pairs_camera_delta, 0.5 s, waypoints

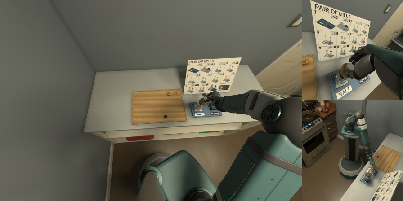R 389 -11 802, -22 25 95, 71 -62 32, 29, tips 15 25 124, 24 69 126, 6 69 126. Base. Head 62 62. Camera 885, 0 -47 -88

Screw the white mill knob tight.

position x=-1 y=-1 z=+1 rotation rx=-8.0 ry=+1.7 rz=-20.7 grip=-2 thumb thumb_x=+0 thumb_y=+1 thumb_z=+0 index index_x=+0 index_y=+0 index_z=+0 middle middle_x=+0 middle_y=+0 middle_z=+0 | base forward=+0 left=+0 turn_left=+0.0
